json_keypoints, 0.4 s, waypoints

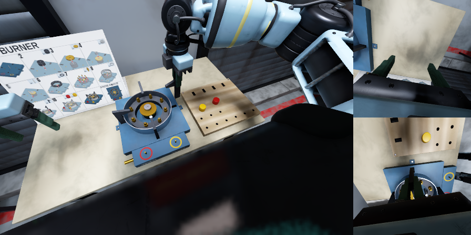R 512 -160 144, 0 0 -100, -100 -10 0, 10. L 479 303 137, 0 0 -100, 1 100 0, 87. Base. Head -22 58. Camera 184 -26 454, 49 -20 -85, -37 -93 0
{"right": {"points": [511.7, -160.1, 263.9, 526.3, -158.6, 143.9, 496.7, -161.5, 143.9]}, "left": {"points": [479.3, 303.4, 256.5, 479.3, 356.5, 136.4, 478.5, 249.7, 136.7]}, "base": [0.0, 0.0, 0.000], "head": [-0.384, 1.011]}

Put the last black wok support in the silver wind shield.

{"right": {"points": [509.2, -142.4, 217.3, 519.2, -141.6, 97.3, 499.2, -141.5, 97.3]}, "left": {"points": [479.1, 303.2, 256.4, 479.1, 356.3, 136.2, 478.4, 249.5, 136.5]}, "base": [-0.1, 0.0, 0.000], "head": [-0.382, 1.011]}
